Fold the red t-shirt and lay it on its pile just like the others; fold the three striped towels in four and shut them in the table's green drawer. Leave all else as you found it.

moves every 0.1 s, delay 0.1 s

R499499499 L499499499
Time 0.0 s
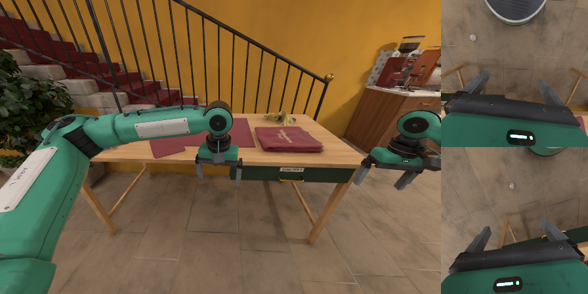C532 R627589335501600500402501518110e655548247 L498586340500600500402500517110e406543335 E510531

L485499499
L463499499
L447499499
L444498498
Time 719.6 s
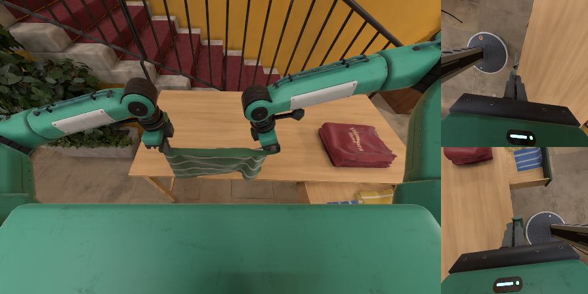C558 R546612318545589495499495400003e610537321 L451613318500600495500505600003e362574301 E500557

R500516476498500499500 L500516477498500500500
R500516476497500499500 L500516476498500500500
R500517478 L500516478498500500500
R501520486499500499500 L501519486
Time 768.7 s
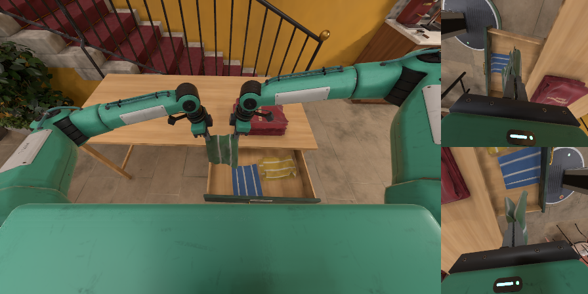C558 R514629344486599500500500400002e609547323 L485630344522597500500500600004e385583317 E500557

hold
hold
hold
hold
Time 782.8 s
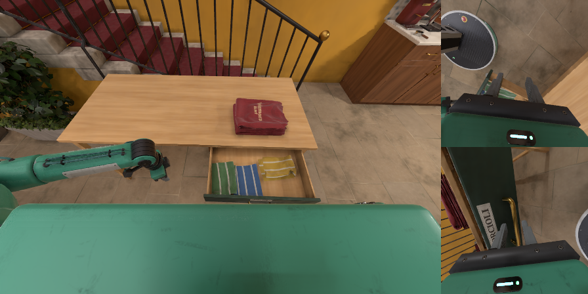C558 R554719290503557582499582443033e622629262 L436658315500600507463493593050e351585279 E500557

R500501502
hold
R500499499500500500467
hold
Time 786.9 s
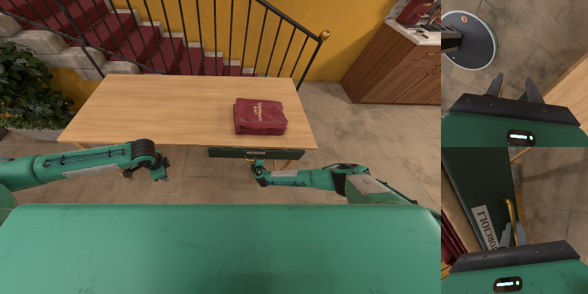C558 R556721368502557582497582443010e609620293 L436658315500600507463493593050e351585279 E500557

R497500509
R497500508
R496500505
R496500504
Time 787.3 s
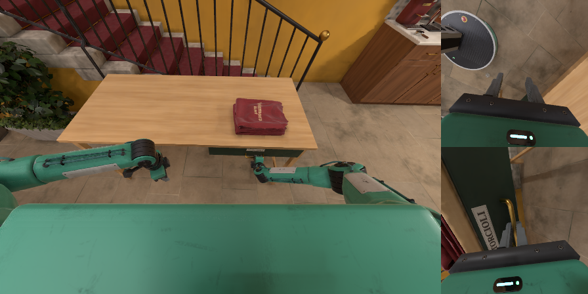C558 R557721372502557582497582443010e608620294 L436658315500600507463493593050e351585279 E500557

hold
hold
R498499502
R499499504 L500500500
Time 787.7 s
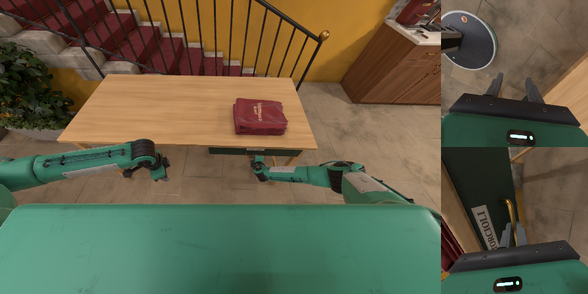C558 R557721373502558582497582442010e607620294 L436658315500600507463493593050e351585279 E500557

R499499505
R499499507
R499499508
R499499509
hold
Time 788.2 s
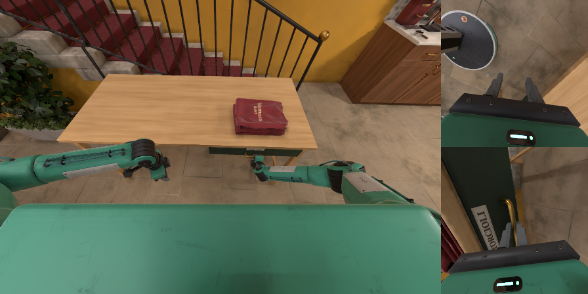C558 R557721374502558581497581442010e608620295 L436658316500600507463493593050e351586279 E500557

hold
R499499505
R499499501501499499522
hold
hold
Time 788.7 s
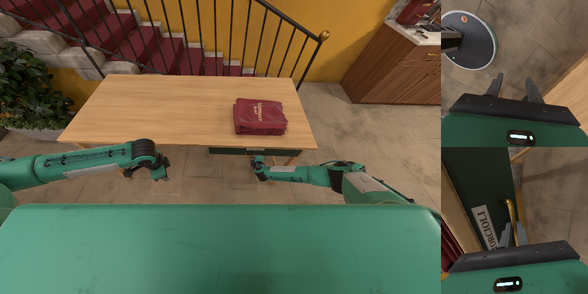C558 R556721373502558582497582442031e607620294 L436658315500600507463493593050e351585279 E500557

R500499497
R501498496
R501494491
R500491486e509495499
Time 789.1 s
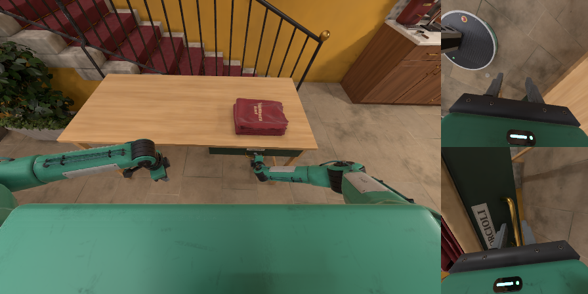C558 R556721373502558582498582442032e608620294 L436658315500600507463493593050e351585278 E500557

R500489484e510494499
R500488484501500500503
R500489484
R500488483500500500507
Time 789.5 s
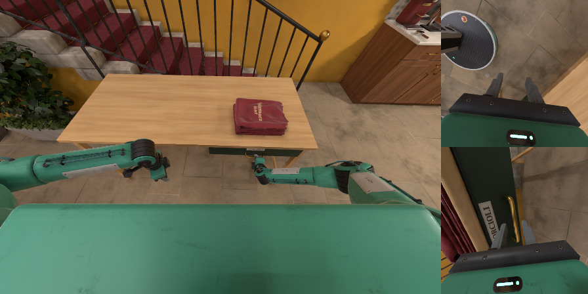C558 R556716367502557582498582443035e613618292 L436658315500600507463493593050e351585278 E500557

R500483478
R500478472500500500508
R500475470e519489492
R500475470500500500507e517489493
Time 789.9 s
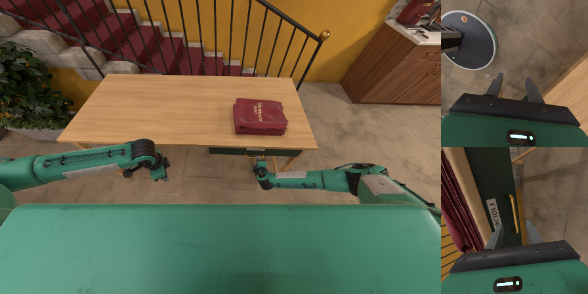C558 R556708355502558582498582442050e622613288 L436658315500600507463493593050e351585278 E500557

R500475470e516490491
R500475470501500500508e516491490
R500475469e515492490
R500475469500500500508
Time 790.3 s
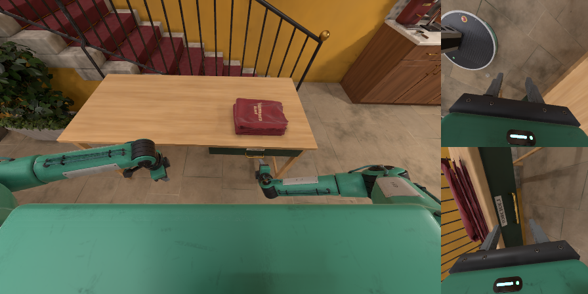C558 R556698344502557582498582443065e628610285 L436658315500600507463493593050e351585279 E500557

R500475470
R500475470500500500507
R500475469
R500477471e509494491
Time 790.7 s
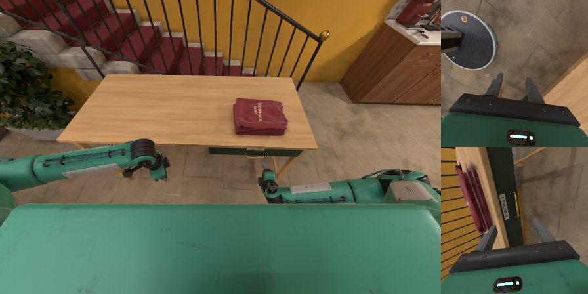C558 R556687331502558582498582442080e634606279 L436658315500600507463493593050e351585279 E500557

R500486482
R500495494
hold
hold
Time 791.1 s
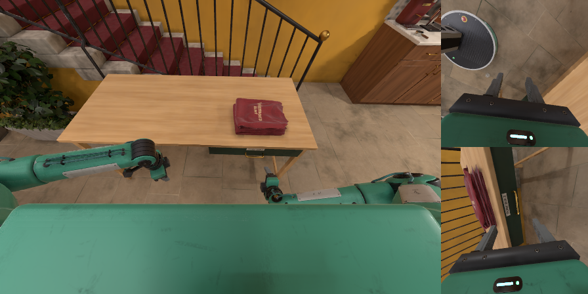C558 R556681323502558582498582442080e637605277 L436658315500600507463493593050e351585279 E500557

hold
hold
hold
hold
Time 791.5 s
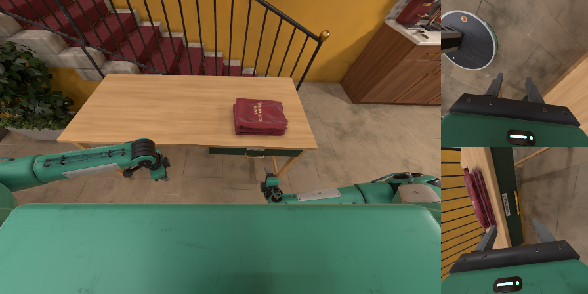C558 R556681323502558582498582442080e637605277 L436658315500600507463493593050e351585279 E500557

hold
hold
hold
hold
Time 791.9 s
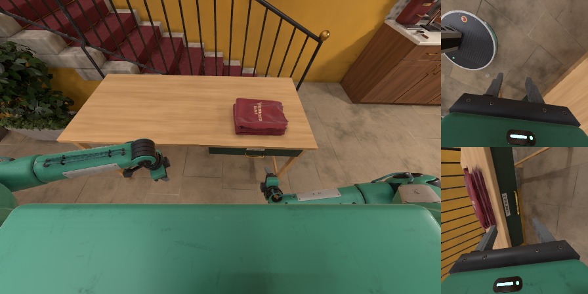C558 R556681323502558582498582442080e637605277 L436658315500600507463493593050e351585279 E500557

done
